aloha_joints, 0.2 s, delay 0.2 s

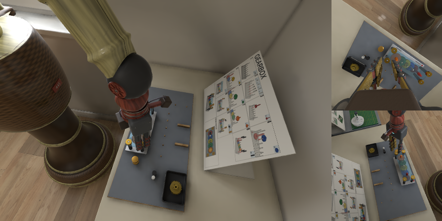R joints 21 30 36 81 0 33 127, 590 -210 128, 0 0 -100, -53 85 0, 30. Torso joints 351. Base. Camera 661 -419 606, 0 57 -82, 99 8 6
[0.362, 0.518, 0.631, 1.412, 0.003, 0.579, 2.224, 0.23, 0.351, 0.000, 0.000, 0.000]

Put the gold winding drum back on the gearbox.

[0.415, 0.528, 0.635, 1.409, 0.000, 0.568, 1.519, 0.27, 0.351, 0.000, 0.000, 0.000]
